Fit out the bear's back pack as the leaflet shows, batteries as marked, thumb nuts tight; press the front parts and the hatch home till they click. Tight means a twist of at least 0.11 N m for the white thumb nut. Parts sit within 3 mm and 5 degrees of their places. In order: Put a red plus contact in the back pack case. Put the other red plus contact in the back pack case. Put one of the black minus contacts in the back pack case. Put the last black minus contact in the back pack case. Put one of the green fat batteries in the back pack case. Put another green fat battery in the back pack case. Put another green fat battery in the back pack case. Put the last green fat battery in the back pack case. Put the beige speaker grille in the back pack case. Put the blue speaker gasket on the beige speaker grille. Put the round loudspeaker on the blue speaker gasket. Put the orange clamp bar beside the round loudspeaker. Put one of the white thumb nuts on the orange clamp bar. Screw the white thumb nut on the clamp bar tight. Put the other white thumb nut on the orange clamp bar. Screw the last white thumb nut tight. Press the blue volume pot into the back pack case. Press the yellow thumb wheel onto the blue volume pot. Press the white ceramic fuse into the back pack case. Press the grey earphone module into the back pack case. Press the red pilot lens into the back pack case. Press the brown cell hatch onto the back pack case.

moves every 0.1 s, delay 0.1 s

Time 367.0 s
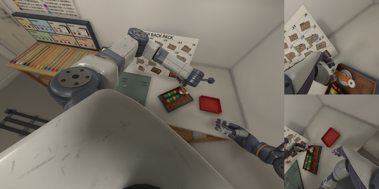C560 R595618278426541553566560546096t515488623i521606624m504606625r487607622l472604602e614569159 L571637352501600500493500400024t515473624i524434625m507434625r490460566l478461559e493564359 E547560

L500501499500455501500
L500500499500471501500l500500501
hold
hold
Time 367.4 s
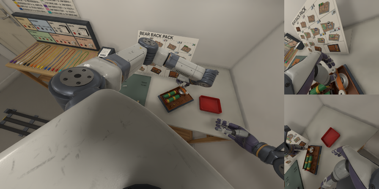C560 R595618278426541553566560546096t515488623i521606624m504606625r487607622l472604602e614569159 L571637352500600500544500410024t515473624i524434625m507434625r490460566l478461560e504570352 E547560

hold
L500502500t500496500i500505500m500505500
L500504500
L500503500499501500500i500505500m500506500
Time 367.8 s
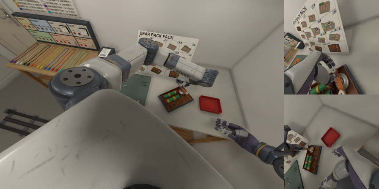C560 R595618278426541553566560546096t515488623i521606624m504606625r487607622l472604602e614569159 L571637352500600500544500410020t515471624i524437625m507436626r490460566l478461560e505571352 E547560

Lt500497501i500505500m500506500
L500500500500502500500t500497501i500505500m500506500
L500500500500503500500t500496500i500505500m500500499
L500500499500509500500i500502500m500503499
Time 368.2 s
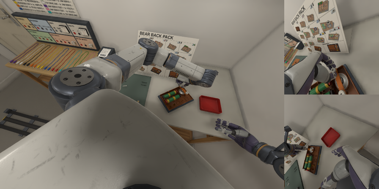C560 R595618278426541553566560546096t515488623i521606624m504606625r487607622l472604602e614569159 L571638352500600500542500409012t515468625i524442626m507441626r490460566l478461560e504571352 E547560

L500500499500517500500t501490497i499504498m499506497r500500498l501499498
L500500500500531500500t501487496i498506497m499508497r500500497e482487513
L501500500500543500500l501499497
L500500500500550500500r500500497
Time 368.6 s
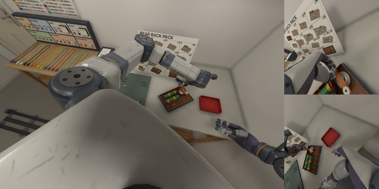C560 R595618278426541553566560546096t515488623i521606624m504606625r487607622l472604602e614569159 L571638352500600500511500401009t516466624i523442625m506442625r490460564l479460558e500568355 E547560

L500500500500551499500t500489496r500500497l500500498e462483517
L500500500500549499500t500488496r500500497l500500498
L500499499500546500500t499486495i499507497m500507497r500500497l500500498
L500499499500543500500t499485495i499508497m500508497r500500497l500499498e469486509
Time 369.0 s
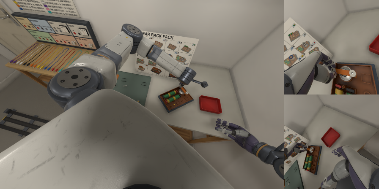C560 R595618278426541553566560546096t515488623i521606624m504606625r487607622l472604602e614569159 L571638352500600500444500417009t516466624i523442625m506443625r491460560l479460555e486562361 E547560

L500500499499540499500t499484494l500499498
L500499500499536499500r499499498l500499498e482483505
L500499500499532499500t499487496i499507498m500508497l500499498
L500500499500528500500t500486495m500509496r500499499
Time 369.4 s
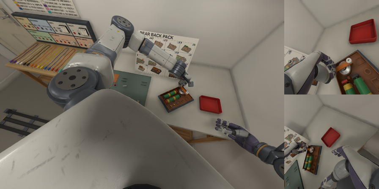C560 R595618278426541553566560546096t515488623i521606624m504606625r487607622l472604602e614569159 L571638352500600500409500459009t516466624i524442625m506442626r490459557l478459552e476556364 E547560

L500500499500525500500t499490497i498506498m500507497r500499499l500499499
L500500499500521500500i498505498
L500500499499517500500t499488497r500498499
L500499500499511500500t499489496
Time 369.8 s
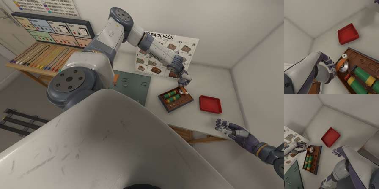C560 R595618278426541553566560546096t515488623i521606624m504606625r487607622l472604602e614569159 L570638351500600500400500491009t515467624i523443625m507442626r490458556l478458551e476549365 E547560

hold
hold
hold
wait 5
L500497499500498500500t500494498i500503499m500503498
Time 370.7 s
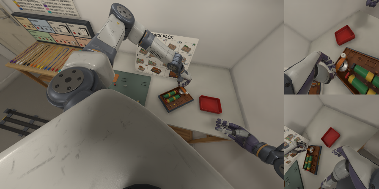C560 R595618278426541553566560546096t515488623i521606624m504606625r487607622l472604602e614569159 L571638352500600499400500498010t515467624i523443625m507442626r490457556l478458551e477547365 E547560

L500496499501496500500t500501500i500501500m500501500
L500497499500493500500t500502500i500498500m500498500
L499498499500489500500t500504500i500496500m500496500
L499500499500481500500t500505500i500492500m500491499r500501502l500501501e496512500
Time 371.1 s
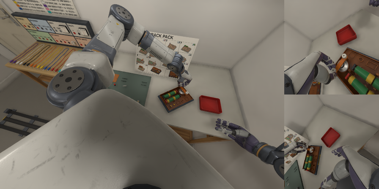C560 R595618278426541553566560546096t515488623i521606624m504606625r487607622l472604602e614569159 L571637351500600500400500492013t515469624i524442625m507441626r490457556l478458551e476548365 E547560

L500500500500474500500t500503500m500492499r500503503l501502505
L501500501500468500500m500496499r500502506l500501503
L501500500500464500500r500501504l501502503
L501500500501459500500m500501500l501502503e520516495
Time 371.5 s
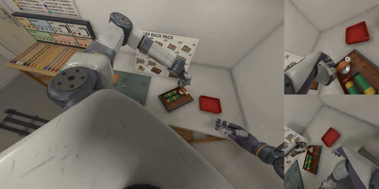C560 R595618278426541553566560546096t515488623i521606624m504606625r487607622l472604602e614569159 L571637352500600499409500459024t515473624i524434625m507432625r490460560l478459555e475554364 E547560

L500500499501456500500r500500502l501501504
L501500500500452501500l500500503e535515490
L500501500500449501500r500500502e540514487
L500501500500447501500r500500502l500500501
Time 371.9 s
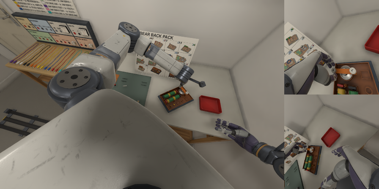C560 R595618278426541553566560546096t515488623i521606624m504606625r487607622l472604602e614569159 L571637352501600499449500414024t515473624i524434625m507433625r490460563l479461558e485561362 E547560

L500501499500447501500r500500502
L500501499500450501500r500500502e538516480
L500501499500455501500
L500500499500472501500
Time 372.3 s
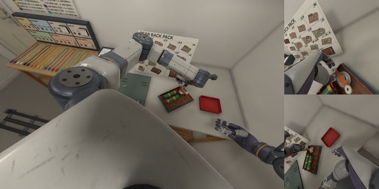C560 R595619278426541553566560546096t515488623i521606624m504606625r487607622l472604602e614569159 L571637352501600500520499402024t515473624i524434625m507433625r490460565l479461559e500568355 E547560

L500501499499489501500
hold
hold
hold
